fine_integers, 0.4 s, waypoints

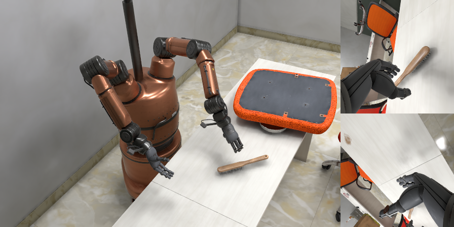R 600 -349 176, 97 24 3, 3 -1 -100, 81, tips 12 -7 104, 18 86 105, 3 87 105, -10 87 102. L 663 -14 106, 3 28 -96, -95 31 6, 50, tips 13 -8 105, 18 -70 105, 3 -71 106, -10 -71 102. Camera 1381 -957 1241, -60 50 -62, 68 73 -7
59955,-34873,17628,-13028,10018,-10599,8060,1235,-749,10385,1778,8641,10512,348,8657,10542,-1016,8733,10217,66313,-1376,10562,-17156,23747,3153,4976,1253,-819,10461,1794,-7050,10535,317,-7061,10554,-1004,-7116,10221

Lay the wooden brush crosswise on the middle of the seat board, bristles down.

59982,-34881,17586,-13027,10011,-10599,8060,1229,-751,10383,1784,8646,10510,327,8725,10561,-1012,8748,10214,68822,-5481,6874,-14658,23881,2905,4961,1272,-835,10464,1790,-7068,10535,315,-7115,10550,-1008,-7111,10225
